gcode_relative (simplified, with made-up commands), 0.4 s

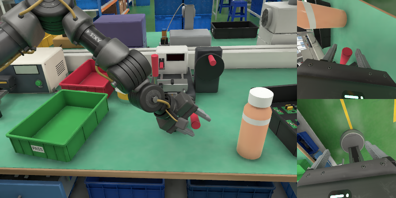R 385 43 232, 0 0 -100, 0 -100 0, 110. L 609 606 85, 63 41 -65, -64 -20 -74, 58. Camera 618 25 511, -23 83 -50, 97 23 -5

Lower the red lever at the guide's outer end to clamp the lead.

T1 G91 G1 X-0.1 Y0.2 Z0.0
T2 G91 G1 X-24.9 Y-20.2 Z30.4 A0.0 B0.0 C0.0 S69.8
